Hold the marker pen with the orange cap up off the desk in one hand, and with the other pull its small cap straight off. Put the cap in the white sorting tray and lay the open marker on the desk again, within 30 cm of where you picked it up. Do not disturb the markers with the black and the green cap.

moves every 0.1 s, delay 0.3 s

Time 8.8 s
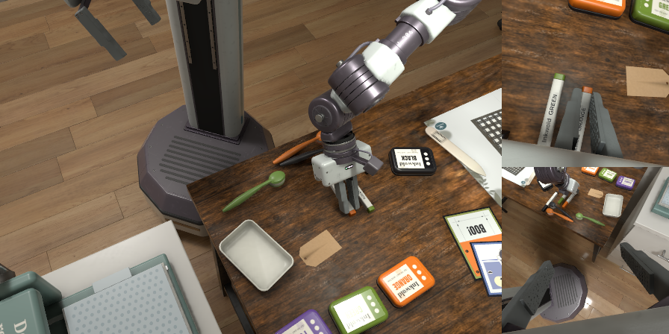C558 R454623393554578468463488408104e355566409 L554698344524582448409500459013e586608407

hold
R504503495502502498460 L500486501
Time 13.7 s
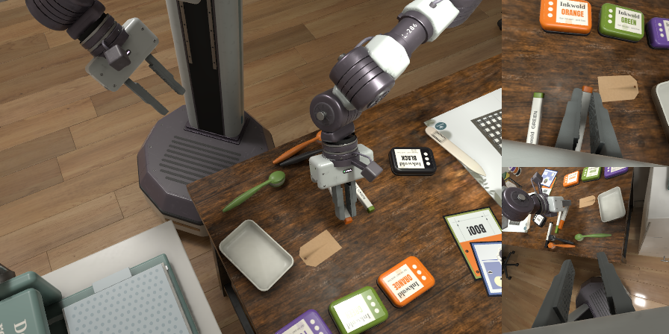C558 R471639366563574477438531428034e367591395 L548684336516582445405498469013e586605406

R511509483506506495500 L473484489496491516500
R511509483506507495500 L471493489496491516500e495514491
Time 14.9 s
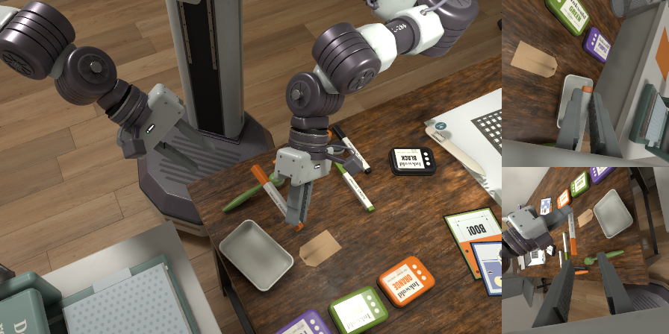C558 R485651344571568482432560458034e382606389 L518669322487574434442440445013e580617398

R503502495502502498500 L485496494498495509500
R502500499501501499500 L493497498
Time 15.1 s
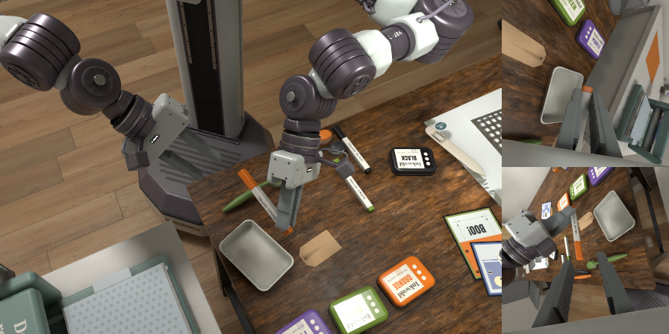C558 R487652342572567482432563462034e384607389 L513668320483570431452433443013e579621397

L497497500499499502500
hold
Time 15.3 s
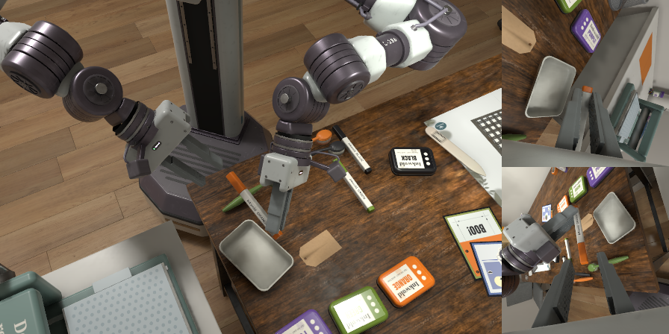C558 R488653340573566482433565464034e385608388 L510668318481568429459429442013e578623397

R499499501
hold
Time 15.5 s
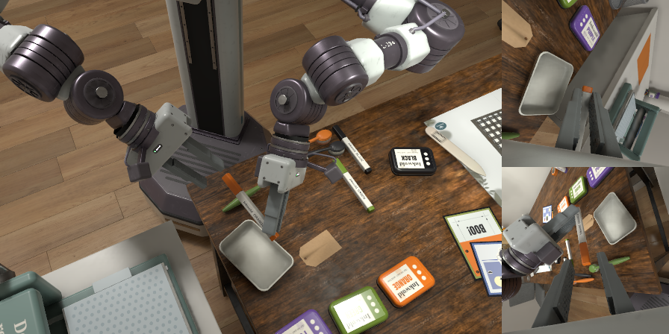C558 R488653340573566482433565465034e385608388 L509667318480567429461428442013e578623396

R502502500500500500494
R508506500
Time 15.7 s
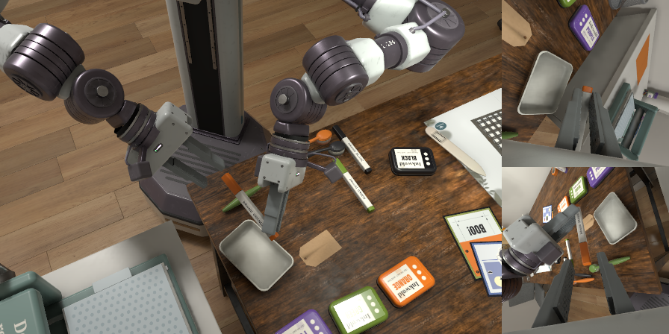C558 R488653340573566482433565465034e385608388 L509667318480567429461428443013e578623397

R513510499
R515511498
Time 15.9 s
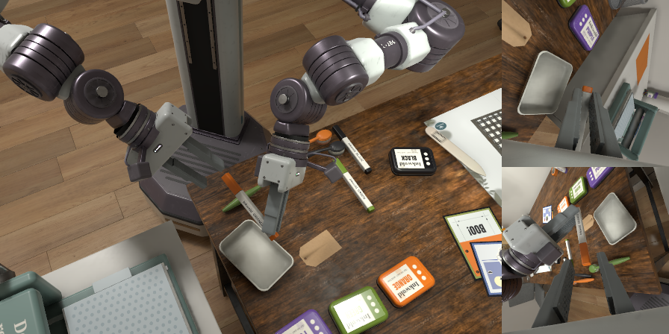C558 R488653340573566482433565465034e386608388 L509667318480567429461428443013e578623397

R514511498
R511509499
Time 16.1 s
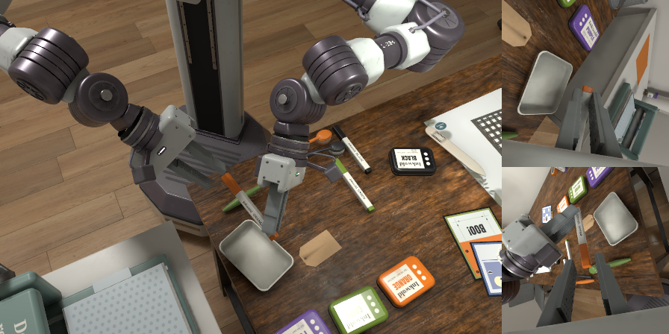C558 R491655339573566482433565465028e388609388 L509667318480567429461428443013e578623397

R507506500
R504503500
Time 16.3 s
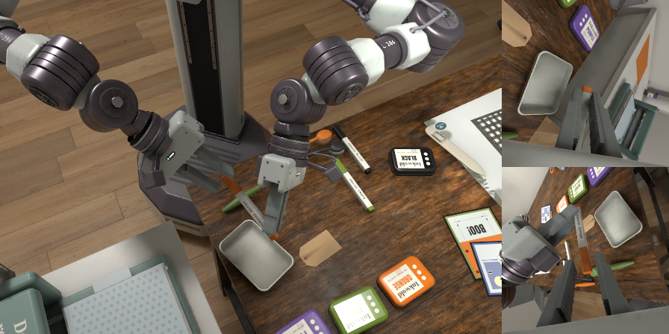C558 R495658338573566482433565465028e391610388 L509667318480567429461428443013e578623397

R502501501
R500500501
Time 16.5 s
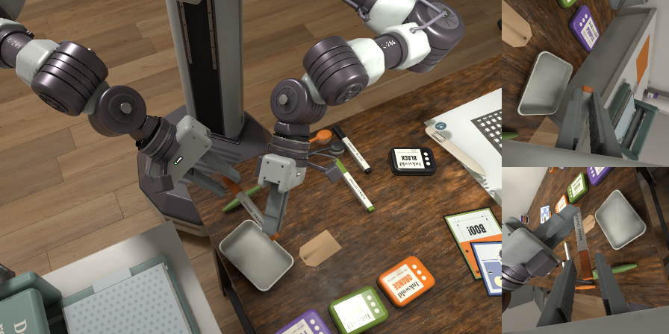C558 R496659338573566482433565465028e393611387 L509667318480567429461428443013e578623397

hold
R499499501499500499472
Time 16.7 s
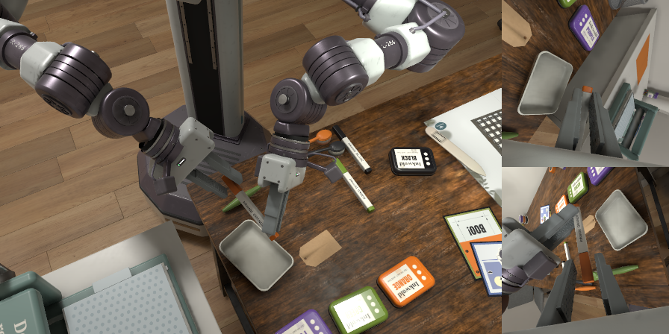C558 R496660338573566482433565465028e394611387 L509667318480567429461428443013e578623397

hold
R499499501500500500500
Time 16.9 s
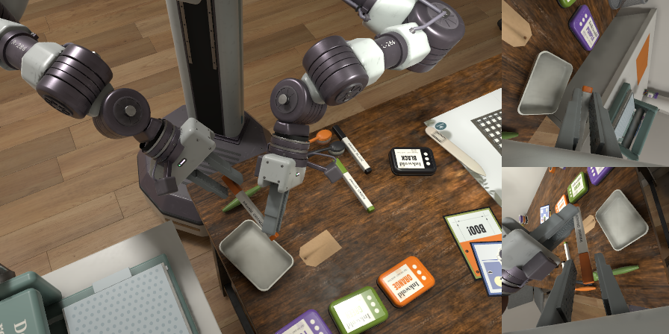C558 R496660338573566482433565465028e394612387 L509667318480567429461428443013e578623397

hold
hold
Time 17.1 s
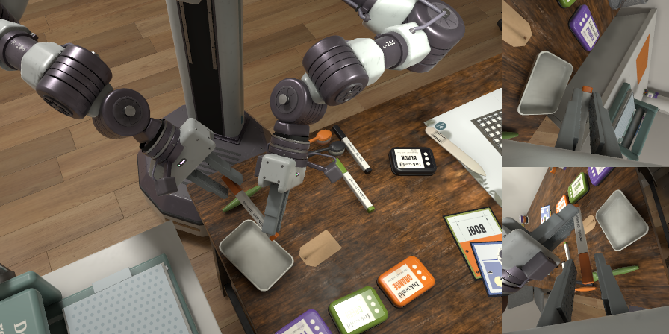C558 R496660338573565482433565464022e393612387 L509667318480567429461428443013e578623397

hold
R499499502
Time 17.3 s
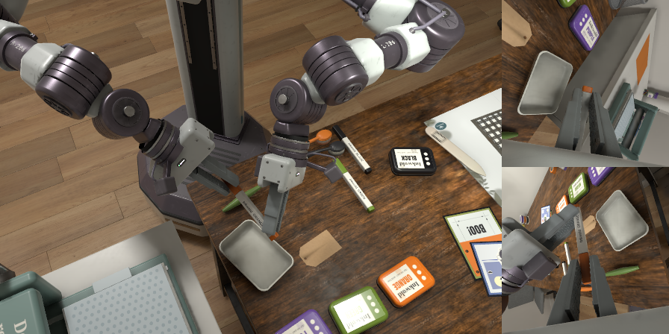C558 R496660338573566482433565464013e394612387 L509667318481567429461428442013e578623397

hold
hold
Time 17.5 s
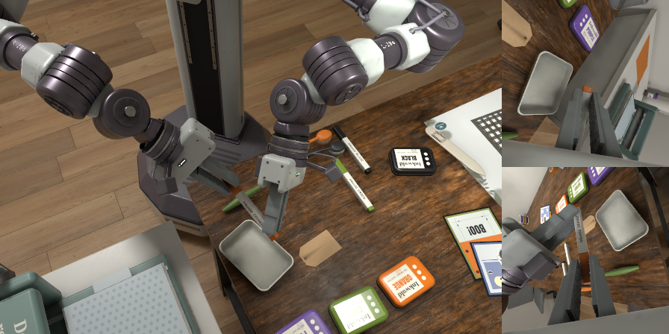C558 R497660338573566482433565464013e394612387 L509667318481567429461428442013e578623397

hold
hold
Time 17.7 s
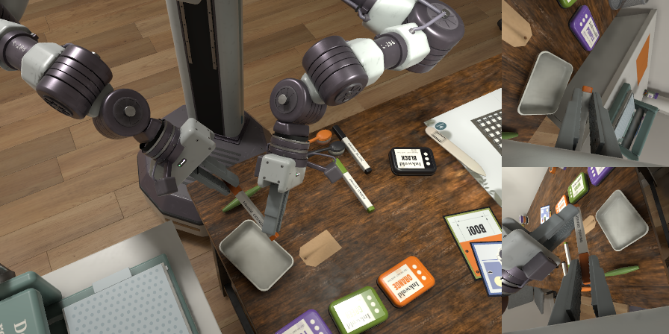C558 R497660338573566482433565464013e394612387 L509667318481567429461428443013e578623397

hold
R498498503
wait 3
R496498506
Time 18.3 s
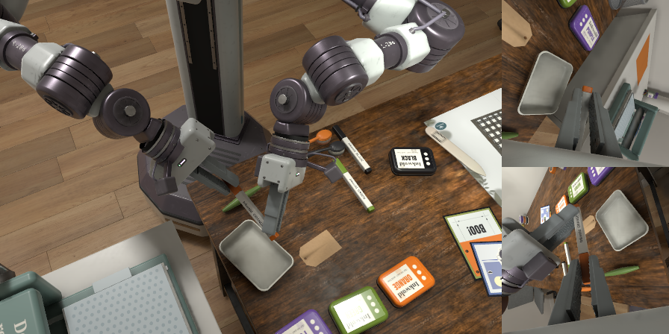C558 R496660338573566482433565465013e394612387 L509667318480567429461428443013e578623397

R493496509
R490495512 L501499500500500499500
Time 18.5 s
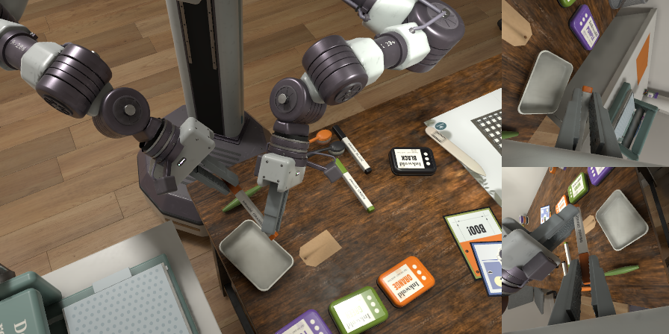C558 R496660338573566482433565465013e394612387 L509667318480567429461428443013e578623397

R489494512
R489495514
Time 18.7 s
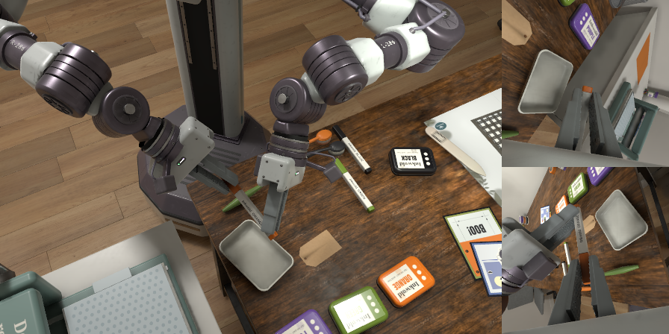C558 R496660339573566482432565465013e392612388 L509667318481567429461428443013e578623397

R488495516
R486494517
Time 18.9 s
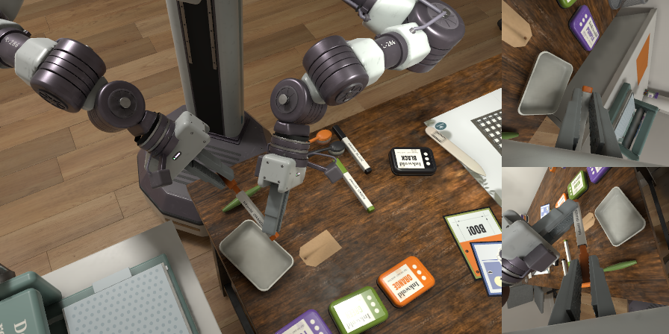C558 R493659342573566482433565464013e389612388 L509667318481568429461428443013e578623396

R486494517
R491496511
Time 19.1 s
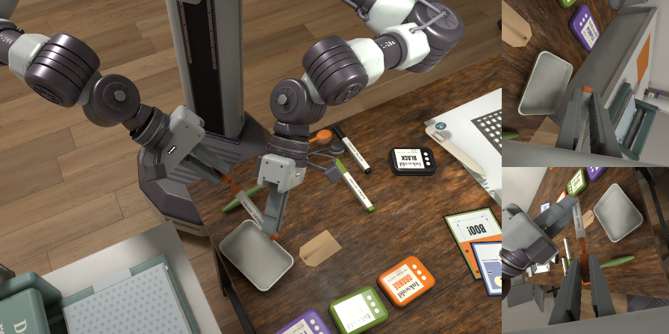C558 R491658344573566482433565464013e386612389 L509667318480568429461428443013e577623396

R496498506
hold
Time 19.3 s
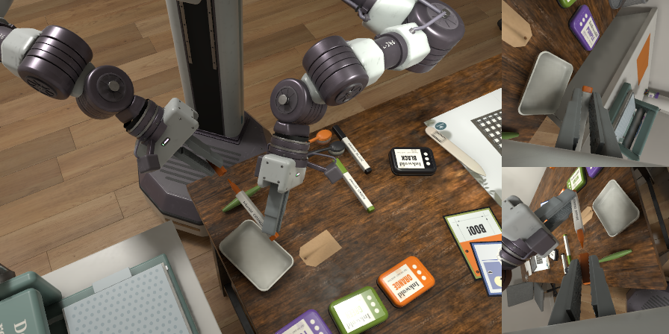C558 R488657348573566482433565464013e382613390 L509667318480568429461428443013e578623396

hold
hold
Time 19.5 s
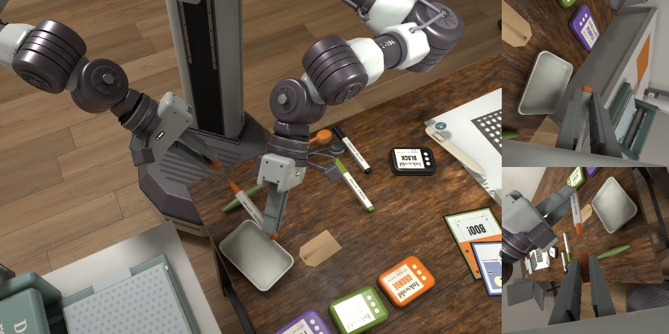C558 R487656349573566482433565464013e381613390 L509667318481568429461428443013e578623396

R501501498497500501500 L504499506501501497500
R503503495494500503500 L510500510502503493500
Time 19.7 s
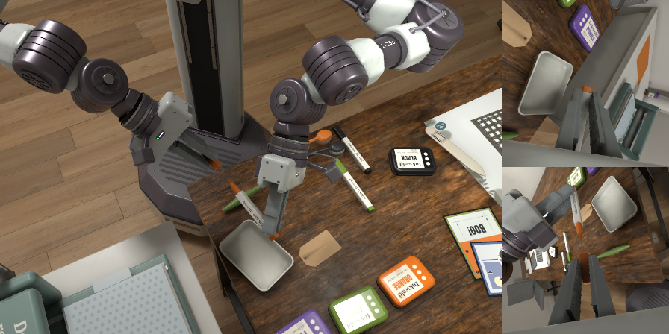C558 R488657349573566482433565464013e381613390 L509667318480568429461428442013e578623396

R506505490491499506500 L517501515503505488500
R508506487488499508500 L522502519505506485500
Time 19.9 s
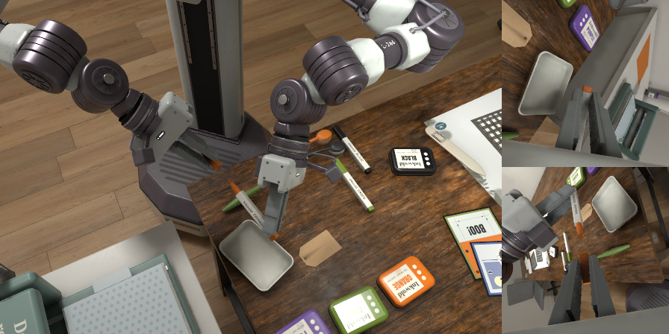C558 R488657348573566481432564464013e381613390 L510667318481568429460429442013e578623396

R508508485486499509500 L525502521506507483500e503484498
R508508485485500509500 L527502521506507482500e503483498
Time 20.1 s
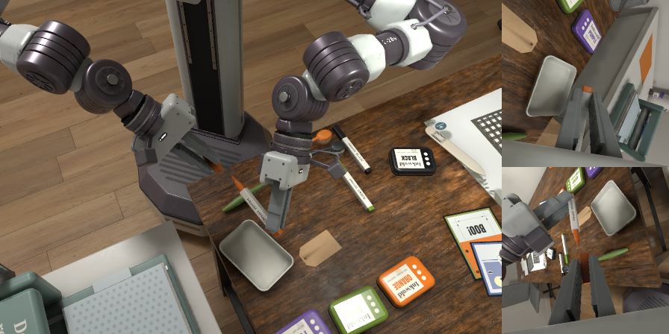C558 R489658346571567478431560460013e383612389 L513668321484571431453433443013e579620397

R507508484485500509500 L526501522505506482500e502483497
R508508485486499509500 L526501521505506483500e500484498
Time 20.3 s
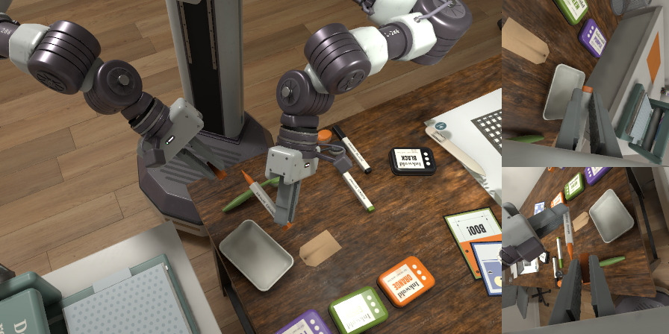C558 R491660343566569472427551454013e387610388 L518668325489575435443441443013e579617397

R507506487488499508500 L521501518505506485500e501481497
R505504490490500506500 L518501514504505488500e501481499
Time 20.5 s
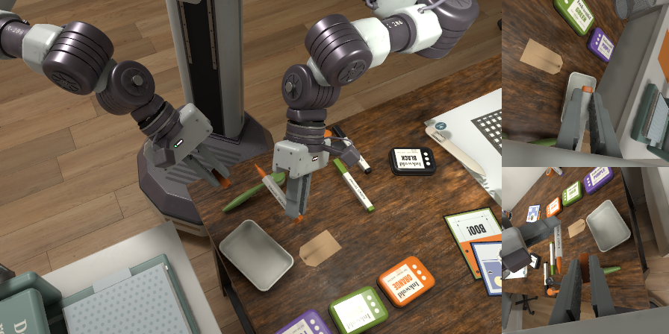C558 R493662339561570464424539448013e391609388 L524669330497578438431453444013e580613397

R504503492491500505500 L515500512503504490500e501479499
R504503492492500504500 L514499512503503491500e501480499
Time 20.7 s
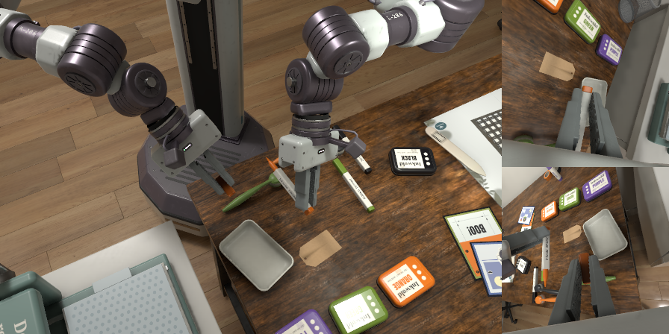C558 R494663336557571459422531445013e394608387 L529670333502581441425462446013e581609396

R504504493493499505500 L513499512503503491500e500482497
R504504493493500504500e509499498 L512500512503503491500e499483497
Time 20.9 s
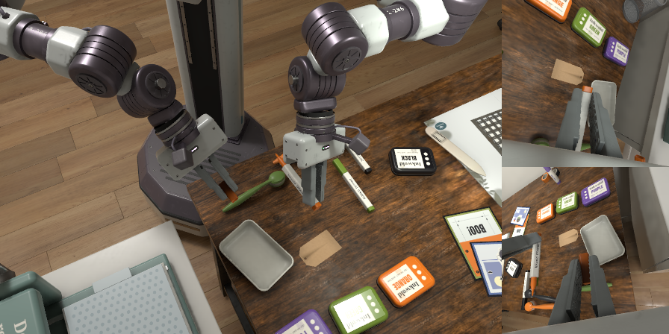C558 R495664335556570455422526444013e396608387 L531670335505581442422467447013e581605396

R504503494493500504500e507500498 L512500511503503491500e498483497
R504506492492500505500e506502499 L514501512503503491500e498483497
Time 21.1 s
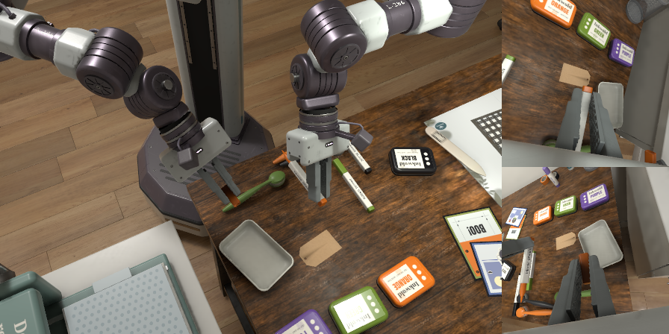C558 R496665333554570452421521442013e399607386 L534670337509582443419473448013e581602396

R507513488491499506500 L518504514504504488500
R510522485490499507500 L523510515505505486500e496487497
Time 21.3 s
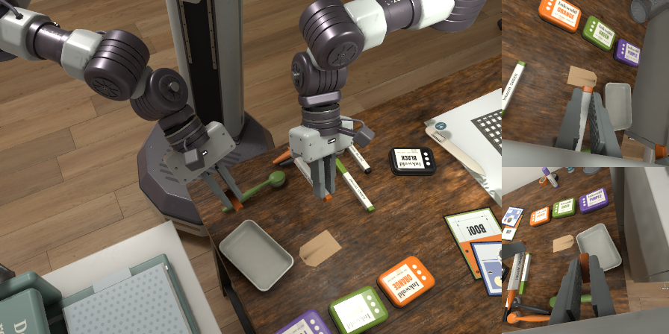C558 R497666331552569449421516441013e400607386 L537670339513582444416479449013e581598396

R510531485492500505500 L523524509505505487500e497495496
R508535488495500503500 L519536500503503491500e498506498
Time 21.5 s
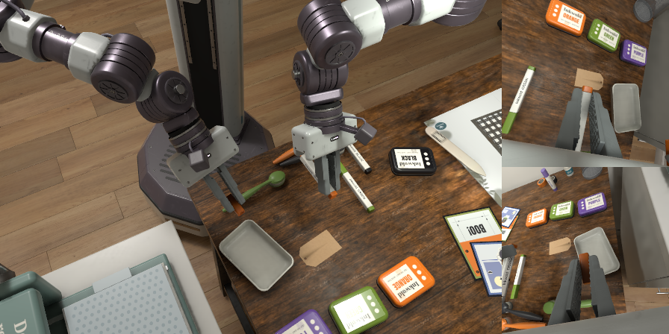C558 R498668329549568445421509440013e404608386 L540670341517582446414486451013e581595395

R506530492 L512536497e501513499
R504522495499500500500 L506527497e503514503
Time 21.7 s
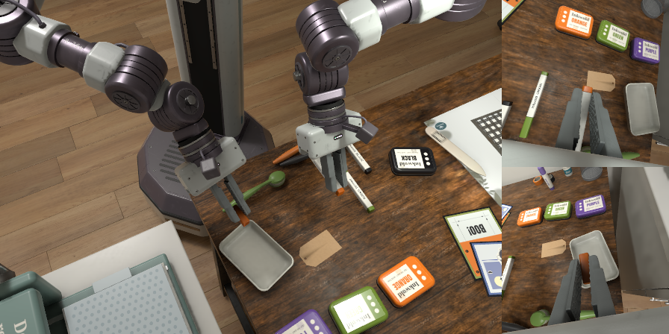C558 R500674325547566442421502439013e408611387 L545675343523582448411496454013e580594395

R501510498 L502513499e503510505
L500504501
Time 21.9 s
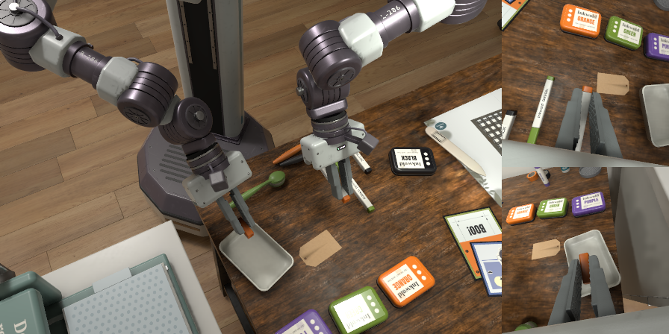C558 R502682323546566440421500439013e412615387 L548684341526582449411500455013e580596394

hold
hold
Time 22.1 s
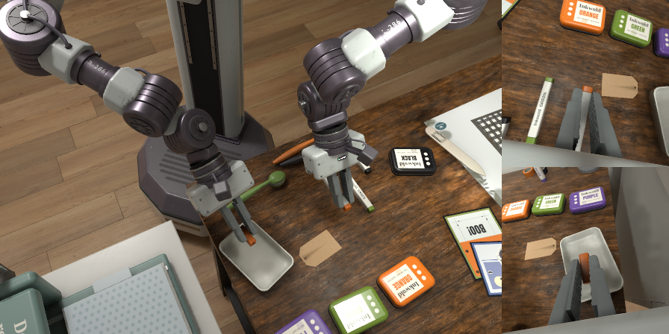C558 R502684322546566440421500439013e413617388 L549687341526582449411500455013e580598394

L499499501500500499500
hold
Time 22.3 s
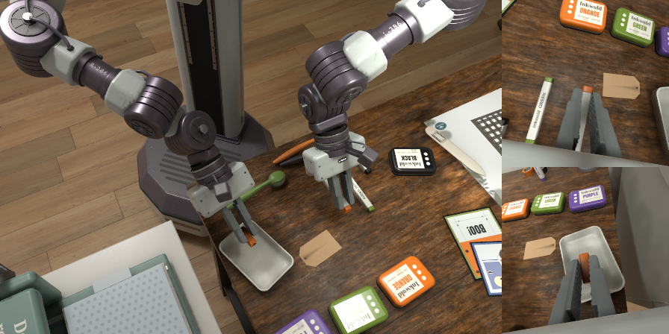C558 R502684323546565440421500439013e413618388 L549686341525582449411500455013e580598395

hold
hold
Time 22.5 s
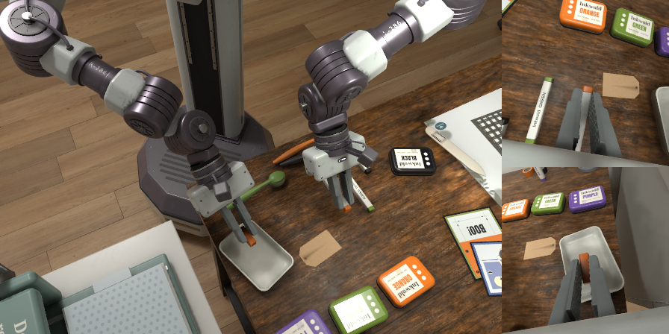C558 R502684322546566440421500439013e413618388 L549686341526582449411500455013e580598394

R499507502
R499515501
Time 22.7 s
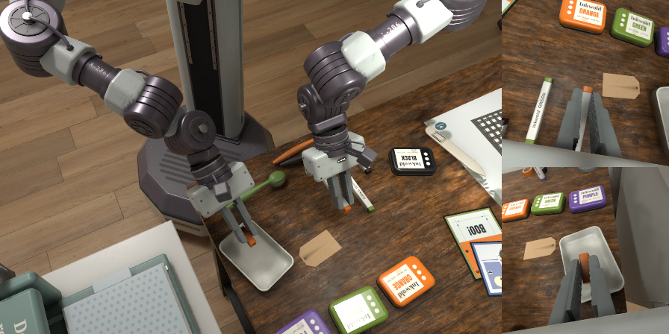C558 R502684322546566440421500439013e413618388 L549687341526582449411500455013e580598394

R499520501
R499519500
R499516501
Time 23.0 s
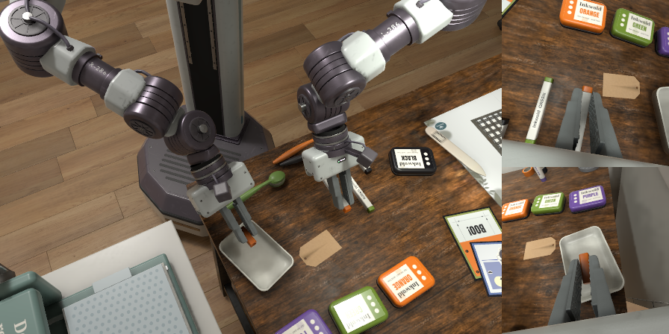C558 R502686323546566440421500439013e413619388 L549686341526582449411500455013e580598394

R499513501
R500508502
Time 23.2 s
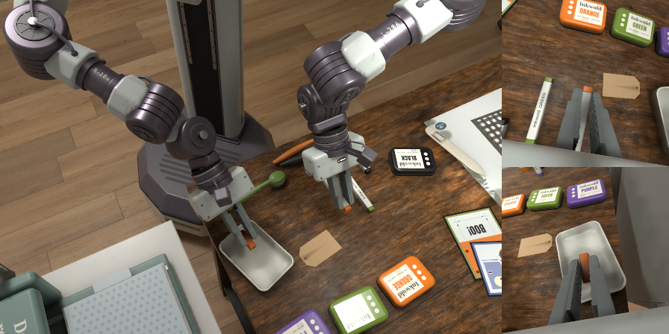C558 R502690322546566440421500439013e414622389 L549687341526582449411500455013e580598394

R499505501500500500515
hold
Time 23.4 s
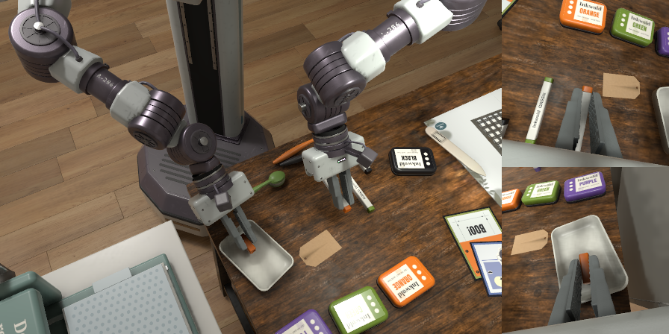C558 R502694322546566440421500439013e415624390 L549687341526582449411500455013e580598394

hold
hold
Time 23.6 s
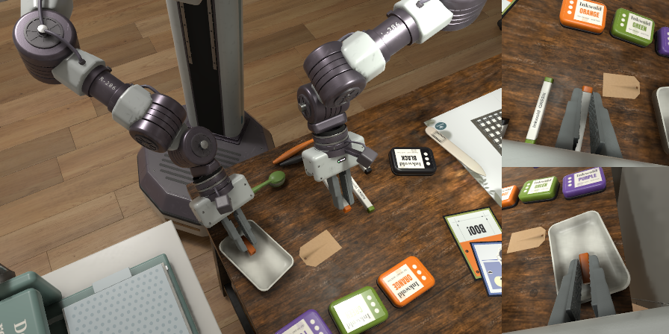C558 R502695322546566440421500439013e415625390 L549687341526582449411500455013e580598394

hold
hold
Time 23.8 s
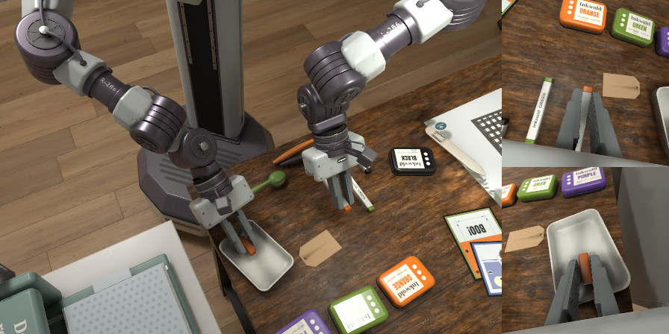C558 R502696322546566440421500439025e415625390 L549686341526582449411500455013e580598394

R499489502 L499507502
R498478503500500500532 L498515502e500510500
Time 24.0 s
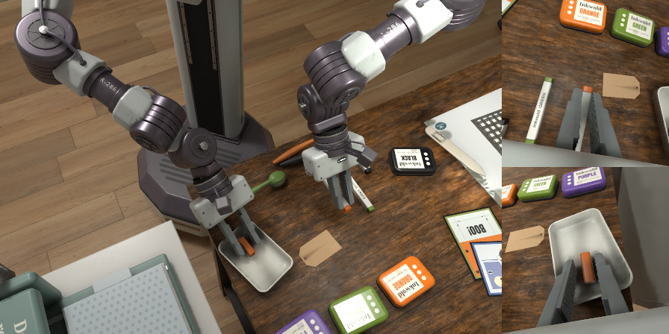C558 R502696322546566440421500439028e415625390 L549686341526582449411500455013e580598394

R493465509 L498519502e501513500
R488459516 L499518502e501511501
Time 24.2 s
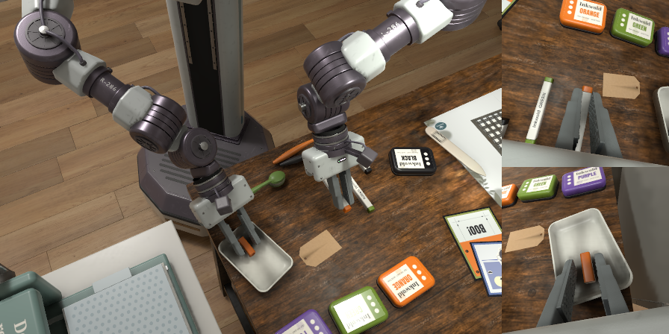C558 R502695322546566440421500439028e415624390 L549687341526582449411500455013e580598394

R482458524 L499515502e501508500
R480460526 L498512501e500505499
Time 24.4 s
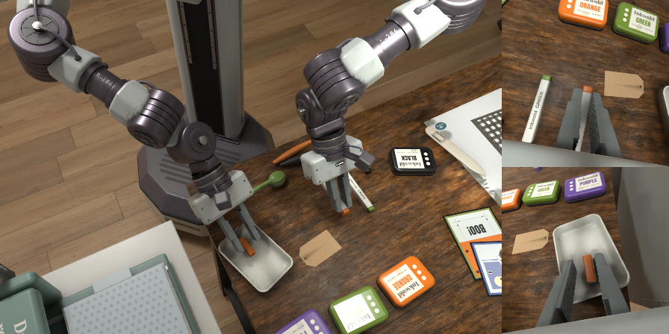C558 R501688323546566440421500439035e412620389 L548692341526582449411501455013e579601393

R483469522 L499508501e500503499
R489478516 L499504501500500501515
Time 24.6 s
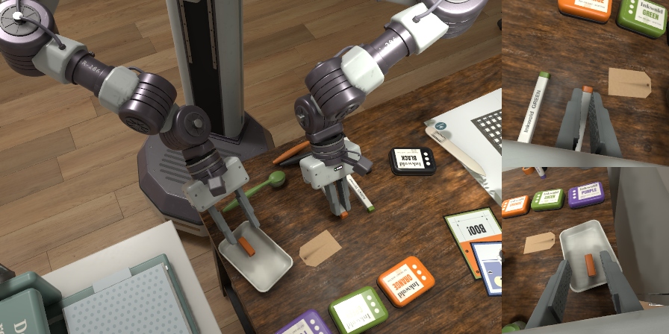C558 R498680328546566440421500439052e406615387 L548695341526582449411501455013e579603393

R494489509
hold
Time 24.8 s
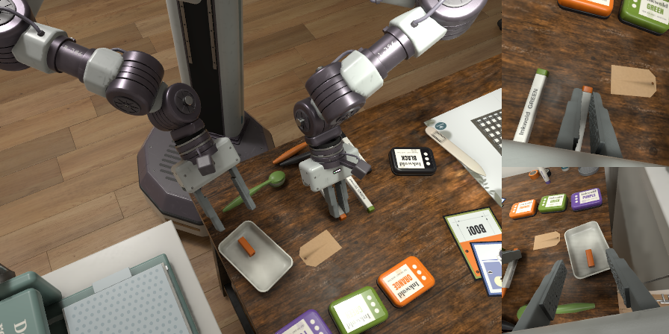C558 R494673332546565440421500439060e400611387 L548697341526582449411501455013e579603393

L499499501
hold
